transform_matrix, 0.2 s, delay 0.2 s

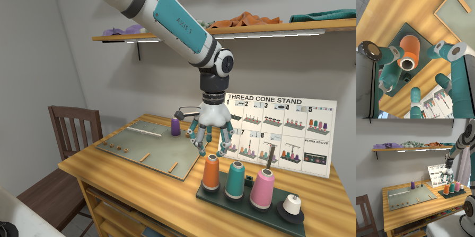R 537 -232 189, 0 0 -100, 97 -25 0, 68, tips 0 -41 147, 39 -13 147, 25 34 147, -25 35 147, -39 -13 147. Base. Camera 106 -348 490, 80 42 -42, 45 -89 -3
matrix: 0.251 0.968 0.003 0.537 0.968 -0.251 0.005 -0.232 0.005 0.001 -1.000 0.189; gripper: 0.068; thumb: 0.000 -0.041 0.147; index: 0.039 -0.013 0.147; middle: 0.025 0.034 0.147; ring: -0.025 0.035 0.147; little: -0.039 -0.013 0.147
base: 0.000 0.000 0.000

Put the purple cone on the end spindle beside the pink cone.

matrix: 0.194 0.981 0.019 0.602 0.981 -0.194 0.001 -0.168 0.005 0.018 -1.000 0.189; index: 0.039 -0.012 0.147; ring: -0.025 0.034 0.147; little: -0.040 -0.013 0.147
